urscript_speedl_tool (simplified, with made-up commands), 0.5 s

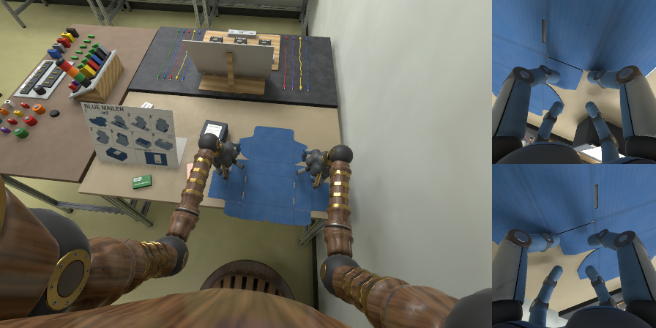R 304 985 542, -16 93 32, -38 -36 85, 75, tips 0 -48 179, 47 0 179, 0 47 179, -47 0 179. L -71 985 585, 25 93 28, -54 37 -75, 73, tips 0 46 179, 47 0 179, 0 -47 179, -47 0 179. Base. Camera 1020, 0 87 50, 100 0 0

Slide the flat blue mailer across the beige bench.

right: speedl(in_tool([-0.019, 0.023, -0.053, 0.02, -0.01, -0.02]), a=5)
right: rq_move(146)
right: set_thumb([0.000, 0.004, -0.001])
right: set_index([0.000, 0.000, 0.000])
right: set_middle([0.000, 0.000, 0.000])
right: set_ring([0.000, 0.000, 0.000])
left: speedl(in_tool([0.036, -0.022, -0.080, 0.06, 0.00, 0.02]), a=5)
left: rq_move(147)
left: set_thumb([0.000, -0.014, -0.003])
left: set_index([0.000, 0.000, 0.000])
left: set_middle([0.000, 0.000, 0.000])
left: set_ring([0.000, 0.000, 0.000])
set_base([0.000, 0.000, 0.002])
